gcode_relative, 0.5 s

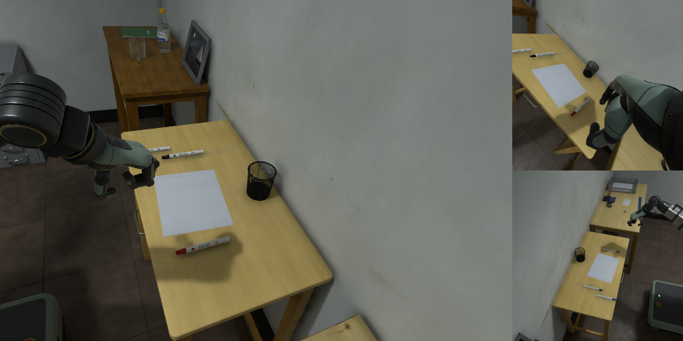R 583 -137 294, -1 0 -100, 95 31 -1, 26, tips 16 17 107, 16 74 108, 6 43 74, -10 40 66. Camera 564 -604 731, 40 66 -64, 90 -41 13

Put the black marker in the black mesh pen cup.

G91 G1 X59.0 Y91.0 Z-46.7 A0.0 B-0.3 C11.6 S19.1
M100 (thumb) 0.2 1.3 0.5
M100 (index) 0.0 -1.2 0.3
